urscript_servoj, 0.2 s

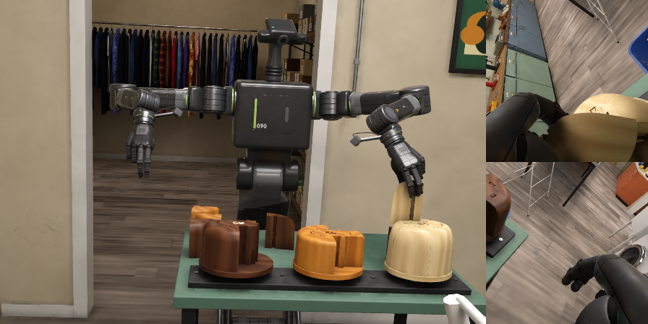R joints 100 89 -98 116 73 -60 32, 419 -419 263, 0 0 -100, 100 0 0, 70, tips 15 4 125, 24 89 126, 7 89 125, -9 40 66, -22 39 60. L joints 105 49 -110 93 58 -75 52, 560 348 265, -8 36 -93, -99 -15 2, 38, tips 15 -20 124, 24 -72 125, 6 -74 125, -10 -42 56, -22 -42 51. Torso joints 386. Base. Camera 2022 -219 623, -98 6 -20, 5 100 5
servoj([1.7412, 1.5559, -1.7025, 2.0215, 1.2680, -1.0394, 0.5522]) # right
rq_move(70) # right
set_thumb([0.015, 0.004, 0.125]) # right
set_index([0.024, 0.089, 0.126]) # right
set_middle([0.007, 0.089, 0.125]) # right
set_ring([-0.009, 0.040, 0.066]) # right
set_little([-0.022, 0.039, 0.060]) # right
servoj([1.8256, 0.8638, -1.9127, 1.6285, 1.0069, -1.3048, 0.9045]) # left
rq_move(155) # left
set_thumb([0.015, -0.020, 0.124]) # left
set_index([0.024, -0.072, 0.125]) # left
set_middle([0.006, -0.074, 0.125]) # left
set_ring([-0.010, -0.042, 0.056]) # left
set_little([-0.022, -0.042, 0.051]) # left
set_torso([0.386])
set_base([0.000, 0.000, 0.0000])

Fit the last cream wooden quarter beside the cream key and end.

set_ring([-0.010, 0.039, 0.065]) # right
servoj([1.8063, 0.8671, -1.9166, 1.6343, 0.9863, -1.2924, 0.9224]) # left
rq_move(194) # left
set_thumb([0.020, -0.063, 0.107]) # left
set_index([0.021, -0.049, 0.118]) # left
set_middle([0.005, -0.054, 0.118]) # left
set_little([-0.021, -0.042, 0.050]) # left
set_base([0.000, 0.000, -0.0004])
